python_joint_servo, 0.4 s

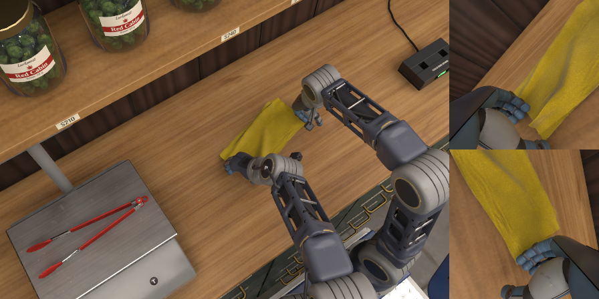R joints -9 5 -14 105 -8 58 -21, 593 -189 24, -39 -33 -86, 86 20 -47, 34, tips 13 16 105, 18 62 106, 3 63 106, -11 63 102. L joints -26 -9 -6 126 -35 36 56, 571 56 17, -1 0 -100, -98 -22 1, 45, tips 13 -10 104, 18 -68 105, 3 -67 106, -11 -68 102. Torso joints 313. Camera 216 371 1099, 37 -26 -89, -57 -82 1
right.servo_j([-0.162, 0.081, -0.240, 1.834, -0.131, 1.009, -0.374])
right.gripper.move(0.034)
right.move_thumb(0.013, 0.016, 0.105)
right.move_index(0.018, 0.062, 0.106)
right.move_middle(0.003, 0.063, 0.106)
right.move_ring(-0.011, 0.063, 0.102)
left.servo_j([-0.453, -0.164, -0.108, 2.196, -0.604, 0.637, 0.969])
left.gripper.move(0.045)
left.move_thumb(0.013, -0.010, 0.104)
left.move_index(0.018, -0.068, 0.105)
left.move_middle(0.003, -0.067, 0.106)
left.move_ring(-0.011, -0.068, 0.102)
torso.move(0.313)

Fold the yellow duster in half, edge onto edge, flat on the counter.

right.servo_j([-0.162, 0.080, -0.240, 1.824, -0.133, 1.026, -0.376])
right.gripper.move(0.040)
right.move_thumb(0.013, 0.016, 0.104)
right.move_index(0.019, 0.074, 0.106)
left.servo_j([-0.455, -0.169, -0.111, 2.186, -0.595, 0.648, 0.957])
left.gripper.move(0.046)
left.move_middle(0.003, -0.068, 0.106)
